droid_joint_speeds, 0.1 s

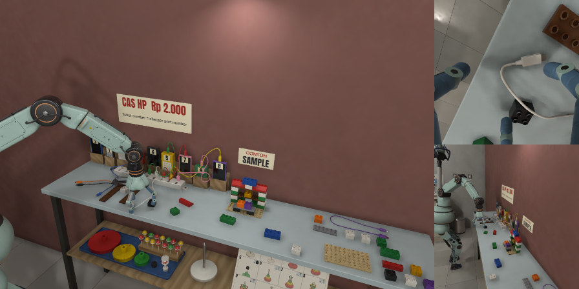R joints 63 51 75 10 50 -57, 260 -553 30, 2 -1 -100, 98 -21 2, 101, tips 0 -58 147, 51 30 147, -51 29 147. Torso joints 282. Base. Camera -843 -1049 829, 91 13 -39, 16 -99 4

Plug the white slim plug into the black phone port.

[0.01, 0.00, -0.02, 0.00, 0.02, -0.01, 0.19, 0.000, 0.000, 0.000, 0.000, 0.000, 0.000, 0.000, 0.000, 0.000, 0.000, 0.000, 0.000, 0.00]
